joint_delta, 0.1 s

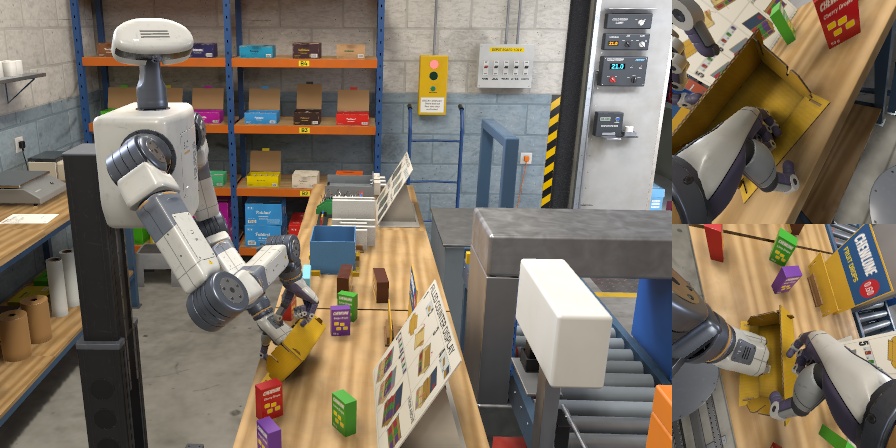R joints 35 28 -73 110 32 -80 33, 374 -29 134, -25 -22 -94, 71 62 -33, 40, tips 15 9 115, 15 85 116, 6 44 74, -10 40 66, -21 39 60. L joints 4 23 -63 97 -9 -46 39, 334 0 -2, 2 -1 -100, -83 56 -2, 26, tips 17 -18 106, 16 -74 107, 6 -44 75, -10 -40 66, -22 -39 59. Torso joints 913. Base. Camera 500 -1611 890, -1 96 -29, 100 1 1

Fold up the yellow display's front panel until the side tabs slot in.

R508499506471519514477499t500500500i501498500m500500500r500500500l500500500 L504495497487508496496504i499493504m500500500r500500500l500500501 B500500500
